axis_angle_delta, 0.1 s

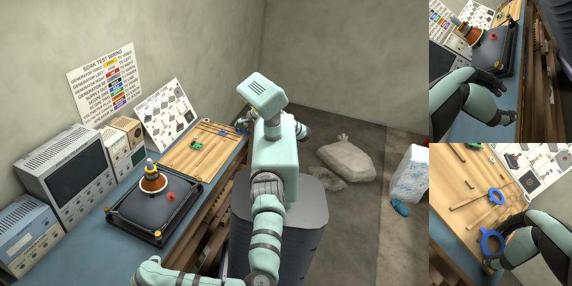R 188 -562 805, 0 0 -100, 98 -20 0, 42, tips 13 12 105, 20 66 106, 5 66 105. L 377 464 953, -1 0 -100, -37 93 0, 36, tips 13 -15 104, 20 -63 106, 6 -64 105. Base. Camera 133 874 1868, 12 -77 -63, -99 -16 0

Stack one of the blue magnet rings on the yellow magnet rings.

right position: 0.0 0.0 1.4; gripper: 2.6; thumb: 0.1 0.9 -0.1; index: 0.0 -0.6 -0.1; middle: 0.0 -0.6 -0.1
left position: 0.0 0.0 0.0; thumb: 0.0 0.0 0.0; index: 0.0 0.0 0.0; middle: 0.0 0.0 0.0
